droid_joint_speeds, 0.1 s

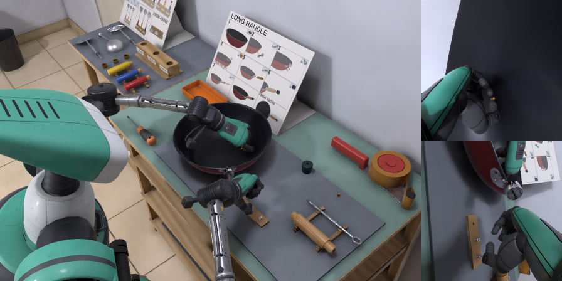R joints 88 38 -73 120 43 -67 9, 552 -1 52, 45 -16 -88, 44 89 6, 8, tips 18 31 106, 18 63 108, 6 43 74, -10 40 66, -22 39 59. L joints 72 66 -57 112 58 -52 -14, 617 251 14, 37 28 -89, -63 78 -2, 3, tips 17 -33 107, 18 -59 109, 7 -43 65, -10 -42 58, -22 -40 52. Torso joints 108. Base. Camera 298 -659 952, 17 71 -68, 95 -30 -8

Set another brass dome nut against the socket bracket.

[0.00, 0.00, 0.00, 0.01, 0.00, 0.00, 0.00, 0.92, 0.000, 0.000, 0.000, 0.000, 0.000, 0.000, 0.000, 0.000, 0.000, 0.000, 0.000, 0.000, 0.000, 0.000, 0.000, 0.00, 0.00, 0.00, 0.01, 0.00, 0.00, 0.00, 0.97, 0.000, 0.000, 0.000, -0.001, 0.013, -0.006, 0.000, 0.000, 0.000, 0.000, 0.000, 0.000, 0.000, 0.000, 0.000, 0.000, 0.000, 0.000, 0.00]
